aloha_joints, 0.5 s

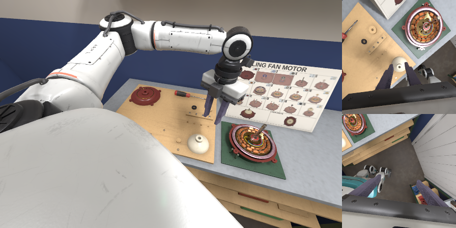R joints 18 132 13 105 -40 107 -159, 272 -379 430, 0 0 -100, 0 -100 0, 128. L joints 102 46 -97 104 98 -89 56, 458 208 170, 1 0 -100, -3 -100 0, 41. Torso joints 358. Base. Head 49 46. Camera 123 61 528, 45 53 -72, 76 -65 0
[1.784, 0.800, -1.699, 1.807, 1.711, -1.553, 0.970, 0.32, 0.317, 2.304, 0.231, 1.832, -0.696, 1.859, -2.779, 1.00, 0.358, 0.000, 0.000, 0.000, 0.860, 0.801]

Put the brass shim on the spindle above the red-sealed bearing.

[1.781, 1.218, -1.759, 2.131, 1.636, -1.539, 0.879, 0.34, 0.316, 2.306, 0.233, 1.830, -0.696, 1.861, -2.780, 1.00, 0.357, 0.000, 0.000, 0.000, 0.858, 0.801]
